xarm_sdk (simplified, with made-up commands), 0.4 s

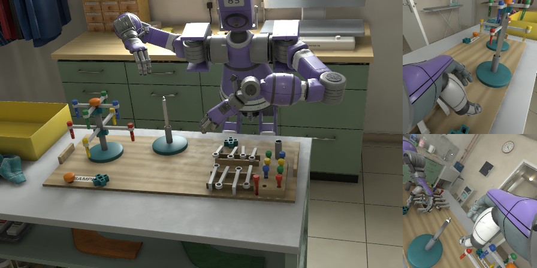R 354 -321 304, 31 22 -93, 76 53 38, 45, tips 15 17 124, 21 77 125, 4 77 125, -12 77 122. L 408 -74 104, -33 -41 -85, -78 63 0, 51, tips 15 -14 125, 24 -80 126, 6 -80 126, -10 -40 66. Base. Camera 1936 300 934, -85 -23 -48, -21 97 -9
right.set_servo_cartesian([354.3, -321.2, 303.7, 157.9, 0.0, 125.0])
right.set_gripper_position(396)
right.move_thumb(15.1, 17.0, 124.3)
right.move_index(21.0, 76.7, 125.4)
right.move_middle(4.1, 76.8, 125.2)
right.move_ring(-12.4, 77.3, 121.7)
left.set_servo_cartesian([408.3, -73.6, 104.3, 180.0, -32.1, -129.0])
left.set_gripper_position(452)
left.move_thumb(15.0, -13.6, 124.6)
left.move_index(23.6, -79.8, 125.6)
left.move_middle(6.3, -79.7, 125.6)
left.move_ring(-10.1, -40.3, 66.0)
base.move(0.0, 0.0, 0.0)

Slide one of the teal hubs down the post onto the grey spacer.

right.set_servo_cartesian([354.2, -321.3, 303.8, 157.9, 0.0, 125.0])
right.set_gripper_position(400)
right.move_thumb(15.2, 16.7, 124.4)
right.move_index(20.9, 76.7, 125.0)
right.move_middle(4.1, 76.8, 125.3)
right.move_ring(-12.4, 77.1, 121.7)
left.set_servo_cartesian([391.7, -7.0, 69.1, 180.0, -35.0, -123.9])
left.set_gripper_position(455)
left.move_thumb(15.1, -13.1, 124.6)
left.move_index(24.2, -79.3, 125.6)
left.move_middle(6.6, -79.0, 125.5)
left.move_ring(-9.9, -40.4, 65.5)
base.move(-0.2, -0.2, 0.0)
